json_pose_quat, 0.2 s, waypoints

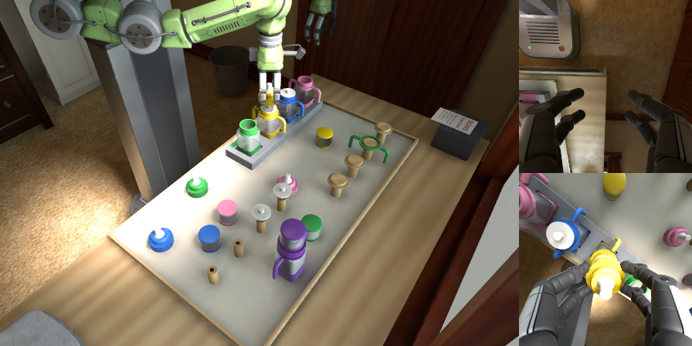R 358 70 172, 0 -1 -100, 64 -77 1, 41, tips 18 -28 146, 18 29 146, -18 28 146, -18 -28 146. L 264 486 153, 0 0 -100, -1 100 0, 62, tips 18 39 146, 18 -39 146, -18 -39 146, -18 39 147. Base. Camera 883 -626 760, -43 54 -72, 78 62 0
{"right": {"position": [0.358, 0.070, 0.172], "rotation": [0.005, 0.941, 0.338, -0.001], "gripper": 0.041, "thumb": [0.018, -0.028, 0.146], "index": [0.018, 0.029, 0.146], "middle": [-0.018, 0.028, 0.146], "ring": [-0.018, -0.028, 0.146]}, "left": {"position": [0.264, 0.486, 0.153], "rotation": [0.000, -0.006, 1.000, -0.002], "gripper": 0.062, "thumb": [0.018, 0.039, 0.146], "index": [0.018, -0.039, 0.146], "middle": [-0.018, -0.039, 0.146], "ring": [-0.018, 0.039, 0.147]}, "base": [0.000, 0.000, 0.000]}

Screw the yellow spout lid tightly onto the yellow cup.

{"right": {"position": [0.356, 0.074, 0.171], "rotation": [0.001, 0.940, 0.342, 0.001], "gripper": 0.026, "thumb": [0.018, -0.016, 0.142], "index": [0.018, 0.011, 0.141], "middle": [-0.018, 0.011, 0.141], "ring": [-0.018, -0.011, 0.141]}, "left": {"position": [0.264, 0.485, 0.153], "gripper": 0.063, "thumb": [0.018, 0.040, 0.146]}}
